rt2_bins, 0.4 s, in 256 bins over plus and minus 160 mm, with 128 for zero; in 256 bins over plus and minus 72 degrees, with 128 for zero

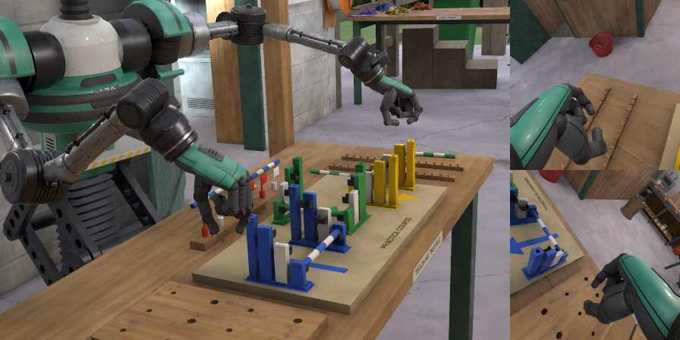R 640 -165 965, -1 0 -100, 77 64 -1, 12, tips 15 28 124, 15 66 125, 6 43 74, -10 40 66, -21 39 60. L 467 613 926, 19 -10 -98, -42 -91 1, 11, tips 17 -28 106, 18 -66 107, 6 -43 74, -10 -40 66, -21 -40 59. Base. Camera 1338 -812 1345, -67 68 -30, 73 68 -6

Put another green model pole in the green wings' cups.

0 128 128 128 128 128 128 224 128 128 128 128 128 128 128 128 128 128 128 128 128 128 128 117 203 119 124 120 171 225 128 128 128 128 128 128 128 128 128 128 128 128 128 128 128 128 128 128
